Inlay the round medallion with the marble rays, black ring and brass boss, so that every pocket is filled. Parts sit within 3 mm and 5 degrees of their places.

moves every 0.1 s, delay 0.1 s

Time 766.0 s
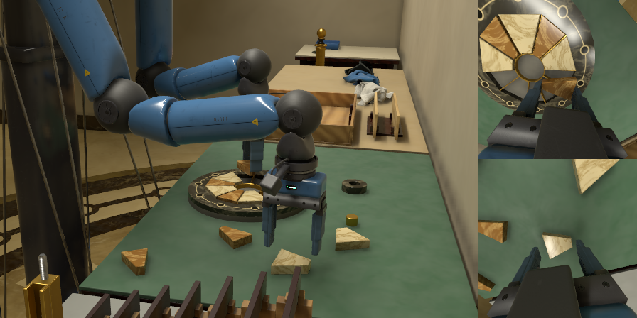C518 R525608471500600500594500466072e450553499 L509604568500600501484500599061e448562617

hold
R500499500
L500500500500500501500
hold
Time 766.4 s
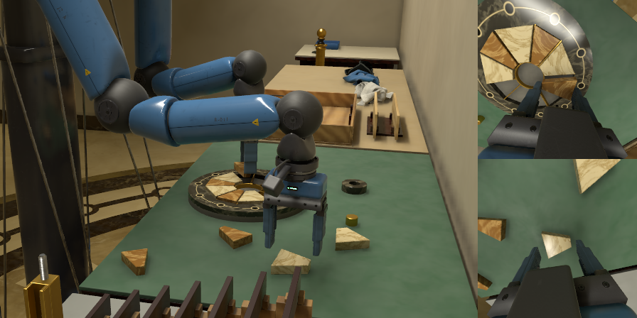C518 R525608471500600500594500467072e450553499 L508605567500600500491500600061e447562617

hold
L500499501
hold
hold
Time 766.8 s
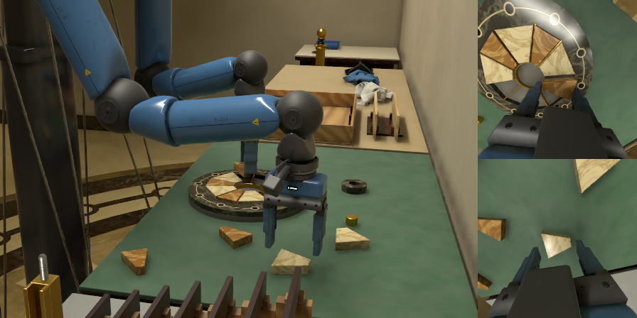C518 R525608471500600500594500467072e450553499 L508605567499600500491500600061e448562617

R500504501 L500504500
R501508502 L500508500
R501510501 L500509500
R500509500 L501508500
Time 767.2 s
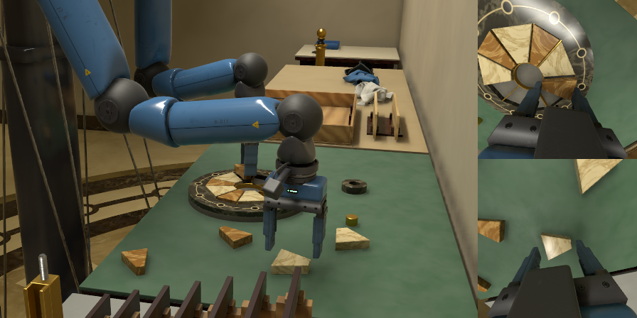C518 R525610471500600500594500467072e450553499 L508607567499600500491500600061e447562617

R500507500 L500507500
R500506500 L500505500
R500504500 L500503500
R500502500 L500502500
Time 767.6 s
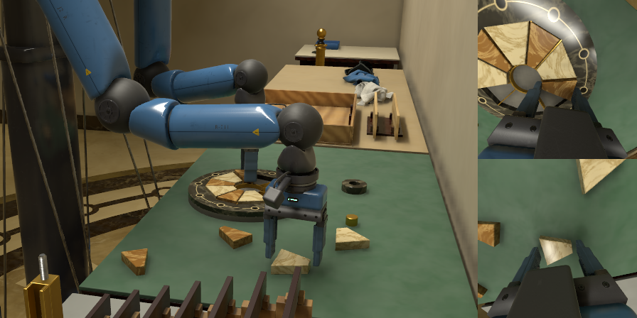C518 R525613471500600500594500467072e450553499 L508610567499600500491500600061e447562618

hold
hold
hold
R499500500500500500474 L500500500500500500510
L500500500500500500506
